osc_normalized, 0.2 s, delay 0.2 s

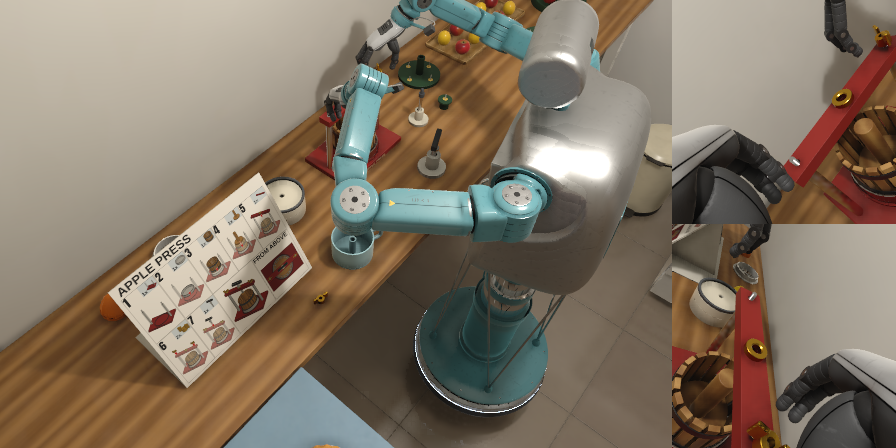R 551 -186 245, 0 0 -100, 72 70 0, 61, tips 15 9 124, 21 85 125, 4 84 125. L 517 74 269, 1 0 -100, -91 42 -1, 50, tips 15 -14 125, 21 -79 126, 4 -79 126. Base. Camera 17 974 1221, 31 -52 -80, -87 -49 -2

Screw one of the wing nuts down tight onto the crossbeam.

[0.012, 0.054, 0.004, 0.000, 0.001, -0.027, -0.27, 0.000, 0.000, 0.000, 0.000, 0.000, 0.000, 0.000, 0.000, 0.000, -0.061, 0.195, -0.089, 0.005, -0.005, -0.099, -0.06, 0.000, 0.000, 0.000, 0.000, 0.000, 0.000, 0.000, 0.000, 0.000, 0.000, 0.000, 0.000]
